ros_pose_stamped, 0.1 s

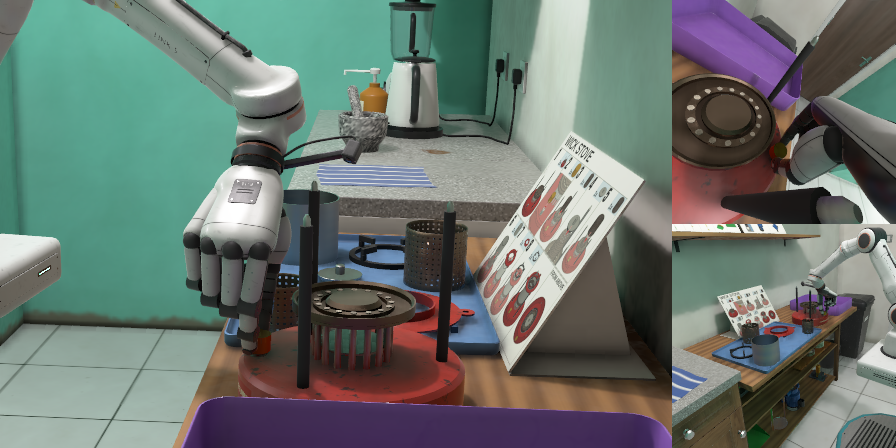R 638 -279 86, 0 -1 -100, -3 -100 1, 12, tips 21 44 176, 22 92 178, 9 63 98, -14 59 88, -31 59 79. Camera 901 -1369 492, -15 96 -24, 99 16 3
pose: {position: {x: 0.6378, y: -0.2788, z: 0.0860}, orientation: {x: 1.000, y: -0.014, z: 0.001, w: 0.003}}
gripper: {position: 0.0123}
thumb: {thumb_x: 0.0211, thumb_y: 0.0442, thumb_z: 0.1763}
index: {index_x: 0.0217, index_y: 0.0921, index_z: 0.1781}
middle: {middle_x: 0.0094, middle_y: 0.0634, middle_z: 0.0978}
ring: {ring_x: -0.0139, ring_y: 0.0592, ring_z: 0.0881}
little: {little_x: -0.0309, little_y: 0.0586, little_z: 0.0793}

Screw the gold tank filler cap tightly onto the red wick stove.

pose: {position: {x: 0.6387, y: -0.2788, z: 0.0866}, orientation: {x: 1.000, y: -0.014, z: 0.002, w: 0.002}}
gripper: {position: 0.0178}
thumb: {thumb_x: 0.0191, thumb_y: 0.0402, thumb_z: 0.1763}
index: {index_x: 0.0237, index_y: 0.0951, index_z: 0.1781}
middle: {middle_x: 0.0094, middle_y: 0.0634, middle_z: 0.0970}
ring: {ring_x: -0.0139, ring_y: 0.0592, ring_z: 0.0883}
little: {little_x: -0.0306, little_y: 0.0586, little_z: 0.0793}
